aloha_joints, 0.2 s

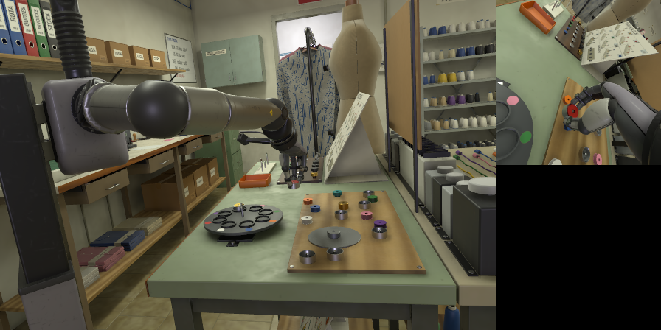R joints 157 92 14 116 -97 -45 2, 450 -289 78, 0 0 -100, 91 41 0, 22, tips 13 21 104, 20 56 105, 5 56 105, -9 36 47. Torso joints 805. Base. Camera -76 -975 304, 49 85 -20, 85 -52 -11
[2.736, 1.607, 0.242, 2.025, -1.692, -0.791, 0.035, 0.28, 0.013, 0.021, 0.104, 0.020, 0.056, 0.105, 0.005, 0.056, 0.105, -0.009, 0.036, 0.047, 0.805, 0.000, 0.000, 0.000]

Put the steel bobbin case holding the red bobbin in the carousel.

[2.638, 1.888, 0.499, 2.138, -1.679, -1.062, -0.227, 0.10, 0.014, 0.034, 0.101, 0.019, 0.049, 0.103, 0.005, 0.049, 0.103, -0.009, 0.036, 0.047, 0.805, 0.000, 0.000, 0.000]
